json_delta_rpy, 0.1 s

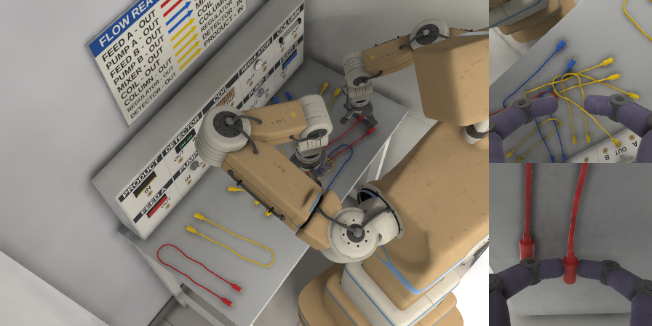R 421 -176 22, 3 -21 -98, 98 18 0, 8, tips 0 -12 129, 0 12 130. L 275 169 231, 6 -2 -100, 34 94 0, 22, tips 0 20 130, 0 -19 130. Base. Camera -189 570 1390, 45 -23 -86, -57 -81 -9

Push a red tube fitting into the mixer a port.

{"right": {"position": {"x": -5.6, "y": 5.5, "z": 1.3}, "rotation": {"roll": 0.1, "pitch": 0.1, "yaw": 6.9}, "grip": 0.00}}
